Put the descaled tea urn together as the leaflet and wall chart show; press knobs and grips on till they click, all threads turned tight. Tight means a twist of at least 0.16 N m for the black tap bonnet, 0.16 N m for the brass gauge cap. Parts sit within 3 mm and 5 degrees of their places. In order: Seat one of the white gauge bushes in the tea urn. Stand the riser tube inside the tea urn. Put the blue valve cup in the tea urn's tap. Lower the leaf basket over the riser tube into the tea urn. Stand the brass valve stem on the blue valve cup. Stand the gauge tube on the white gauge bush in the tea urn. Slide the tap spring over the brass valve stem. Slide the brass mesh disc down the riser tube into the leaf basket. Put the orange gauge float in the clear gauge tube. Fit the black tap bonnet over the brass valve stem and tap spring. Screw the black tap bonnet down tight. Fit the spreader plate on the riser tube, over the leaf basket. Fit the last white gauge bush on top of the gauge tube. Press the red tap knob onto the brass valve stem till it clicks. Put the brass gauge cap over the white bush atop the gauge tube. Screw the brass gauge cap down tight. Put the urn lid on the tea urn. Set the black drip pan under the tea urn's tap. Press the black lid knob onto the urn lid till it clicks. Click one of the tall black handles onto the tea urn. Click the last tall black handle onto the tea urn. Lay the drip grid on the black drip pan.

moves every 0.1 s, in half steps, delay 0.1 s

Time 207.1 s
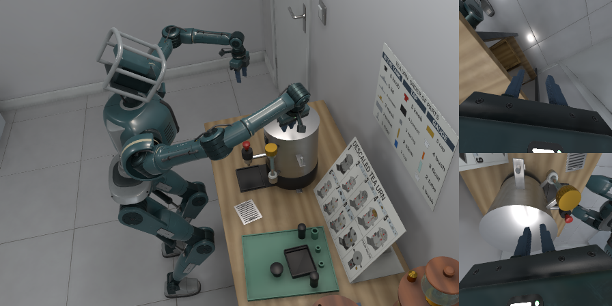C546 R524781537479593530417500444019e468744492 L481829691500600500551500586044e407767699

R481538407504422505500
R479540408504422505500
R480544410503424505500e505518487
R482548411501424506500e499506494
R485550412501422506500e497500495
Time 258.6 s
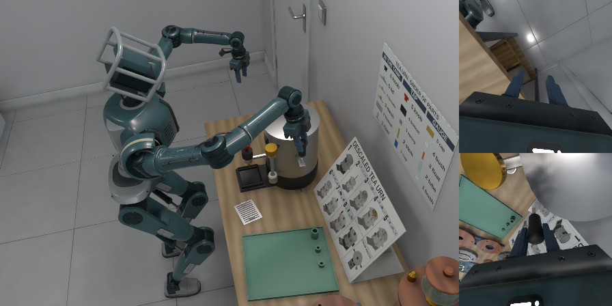C546 R538788524518598489552501586030e467746488 L481829691500600500551500586044e407766699

R498510501
R498510501
R500512500
R500512500
R500512500
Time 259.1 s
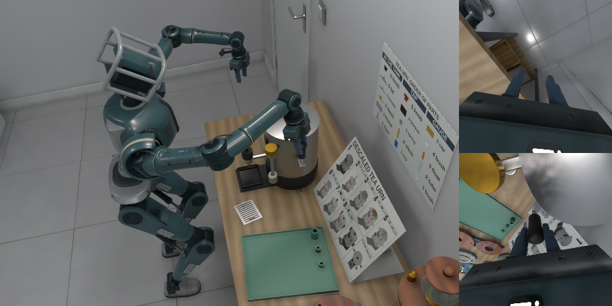C546 R537791525518598489552501586030e467747487 L481829691500600500551500586044e407766699

R500510500
R500512500
R500512500
R500512500
R500510500
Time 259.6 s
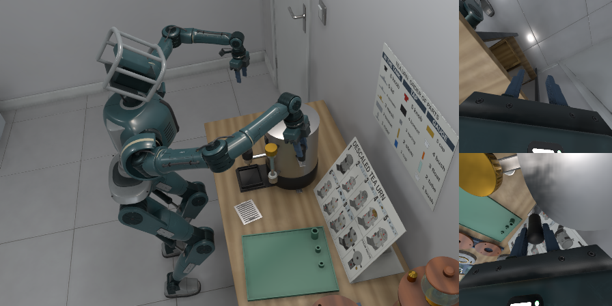C546 R537794525518598489552501586030e468749486 L481829691500600500551500586044e407766699

R500512500
R500512500
R500512500
R500510500
R500510500
